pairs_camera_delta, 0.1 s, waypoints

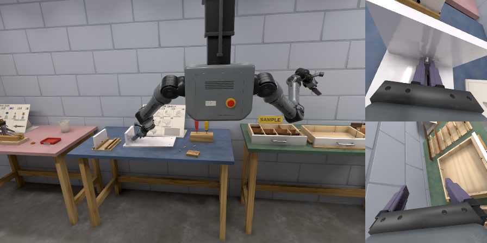R 973 -241 1528, 79 40 47, -9 83 -55, 94. L -419 145 1819, -73 56 39, 9 -49 87, 13. Base. Camera 748, -4 -95 -32

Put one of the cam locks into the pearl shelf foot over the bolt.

R: rotation rx=-0.4 ry=-0.1 rz=-0.2 | L: position x=-1 y=+1 z=+0 rotation rx=+0.5 ry=+0.0 rz=-0.2 grip=-12 | base forward=+1 left=+0 turn_left=+0.0
